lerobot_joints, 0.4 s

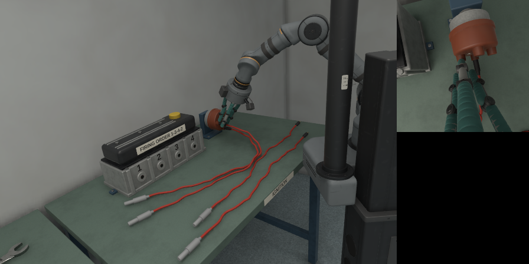R joints 23 -91 35 88 -28 34 -6, 454 434 98, 33 40 -86, 94 -23 26, 24. Torso joints 673. Base. Camera -711 444 544, 92 8 -38, 4 -99 -13
{"j1.pos": 22.6, "j2.pos": -90.7, "j3.pos": 34.5, "j4.pos": 88.1, "j5.pos": -27.6, "j6.pos": 33.6, "j7.pos": -6.3, "grip.pos": 19, "t1.pos": 673.1, "forward.pos": 0.0, "left.pos": 0.0, "turn_left.pos": 0.0}

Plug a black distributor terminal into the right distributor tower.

{"j1.pos": 22.8, "j2.pos": -91.6, "j3.pos": 32.7, "j4.pos": 88.6, "j5.pos": -29.2, "j6.pos": 35.7, "j7.pos": -4.3, "grip.pos": 24, "t1.pos": 673.1, "forward.pos": 0.0, "left.pos": 0.0, "turn_left.pos": 0.0}
